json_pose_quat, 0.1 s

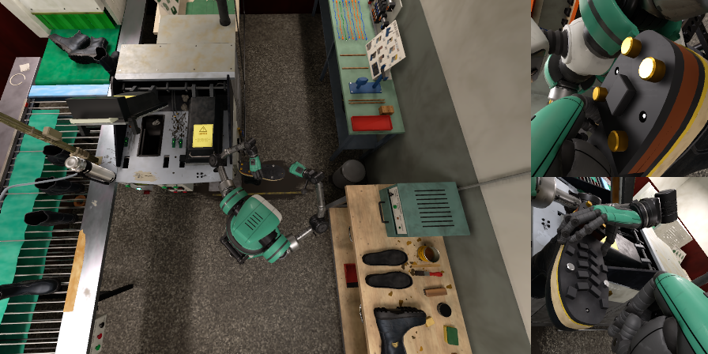R 450 72 1196, 7 25 -96, -27 94 23, 0, tips 21 44 81, 17 48 125, 7 44 74, -10 40 66, -22 38 60. L 323 233 1123, 25 -35 -90, 80 60 -1, 80, tips 20 -1 125, 21 -95 125, 4 -97 125, -12 -99 122, -27 -91 108. Base. Camera 53 -86 2448, 20 19 -96, 72 -69 1
{"right": {"position": [0.450, 0.072, 1.196], "rotation": [0.053, -0.130, 0.982, 0.123], "gripper": 0.000, "thumb": [0.021, 0.044, 0.081], "index": [0.017, 0.048, 0.125], "middle": [0.007, 0.044, 0.074], "ring": [-0.010, 0.040, 0.066], "little": [-0.022, 0.038, 0.060]}, "left": {"position": [0.323, 0.233, 1.123], "rotation": [0.195, 0.435, 0.873, -0.103], "gripper": 0.080, "thumb": [0.020, -0.001, 0.125], "index": [0.021, -0.095, 0.125], "middle": [0.004, -0.097, 0.125], "ring": [-0.012, -0.099, 0.122], "little": [-0.027, -0.091, 0.108]}, "base": [0.000, 0.000, 0.000]}

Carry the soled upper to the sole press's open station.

{"right": {"position": [0.449, 0.071, 1.196], "rotation": [0.054, -0.130, 0.982, 0.123], "thumb": [0.022, 0.045, 0.081], "middle": [0.006, 0.043, 0.074]}, "left": {"position": [0.321, 0.233, 1.128], "gripper": 0.066, "thumb": [0.018, -0.057, 0.113], "index": [0.021, -0.064, 0.124], "middle": [0.004, -0.081, 0.124], "ring": [-0.012, -0.091, 0.123], "little": [-0.027, -0.093, 0.108]}, "base": [-0.029, 0.039, 0.023]}
